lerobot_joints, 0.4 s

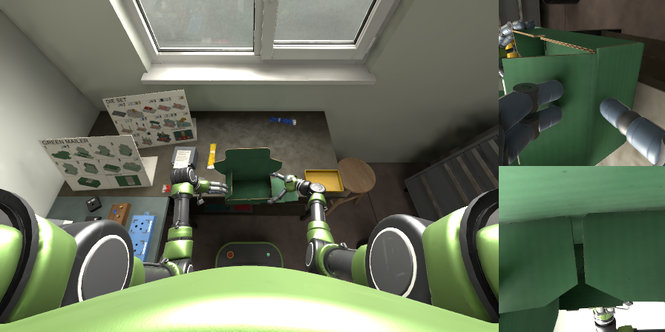R joints 16 -2 64 84 -60 142, 449 -103 798, -2 91 -41, -100 -3 0, 126, tips 0 -80 143, 12 77 145, -12 78 143. L joints 7 -10 101 10 -88 -96, 411 132 848, 6 -77 -64, 4 64 -77, 30, tips 0 24 145, 12 -24 147, -12 -23 147. Torso joints 713. Base. Head 0 62. Camera 97 0 1700, 47 0 -88, 0 -100 0
{"right_j1.pos": 16.1, "right_j2.pos": -1.5, "right_j3.pos": 64.3, "right_j4.pos": 83.7, "right_j5.pos": -60.1, "right_j6.pos": 142.2, "right_grip.pos": 100, "right_thumb_x.pos": 0.0, "right_thumb_y.pos": -79.6, "right_thumb_z.pos": 142.7, "right_index_x.pos": 11.5, "right_index_y.pos": 76.9, "right_index_z.pos": 144.7, "right_middle_x.pos": -11.5, "right_middle_y.pos": 78.2, "right_middle_z.pos": 143.4, "left_j1.pos": 6.6, "left_j2.pos": -9.9, "left_j3.pos": 100.5, "left_j4.pos": 10.4, "left_j5.pos": -87.7, "left_j6.pos": -95.9, "left_grip.pos": 24, "left_thumb_x.pos": 0.0, "left_thumb_y.pos": 23.9, "left_thumb_z.pos": 145.4, "left_index_x.pos": 11.5, "left_index_y.pos": -23.8, "left_index_z.pos": 146.7, "left_middle_x.pos": -11.5, "left_middle_y.pos": -23.4, "left_middle_z.pos": 147.0, "t1.pos": 713.4, "forward.pos": 0.0, "left.pos": 0.0, "turn_left.pos": 0.0, "pan.pos": 0.0, "tilt.pos": 62.0}

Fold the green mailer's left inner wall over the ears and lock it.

{"right_j1.pos": 15.4, "right_j2.pos": -1.1, "right_j3.pos": 63.2, "right_j4.pos": 83.8, "right_j5.pos": -60.3, "right_j6.pos": 141.6, "right_grip.pos": 100, "right_thumb_x.pos": 0.0, "right_thumb_y.pos": -81.6, "right_thumb_z.pos": 141.7, "right_index_x.pos": 11.5, "right_index_y.pos": 77.9, "right_index_z.pos": 144.7, "right_middle_x.pos": -11.5, "right_middle_y.pos": 80.3, "right_middle_z.pos": 142.4, "left_j1.pos": 1.2, "left_j2.pos": -10.9, "left_j3.pos": 100.6, "left_j4.pos": 4.8, "left_j5.pos": -85.6, "left_j6.pos": -89.4, "left_grip.pos": 26, "left_thumb_x.pos": 0.0, "left_thumb_y.pos": 24.1, "left_thumb_z.pos": 145.5, "left_index_x.pos": 11.5, "left_index_y.pos": -28.5, "left_index_z.pos": 147.7, "left_middle_x.pos": -11.5, "left_middle_y.pos": -24.0, "left_middle_z.pos": 146.3, "t1.pos": 713.2, "forward.pos": 0.1, "left.pos": -0.1, "turn_left.pos": 0.0, "pan.pos": 0.0, "tilt.pos": 62.0}
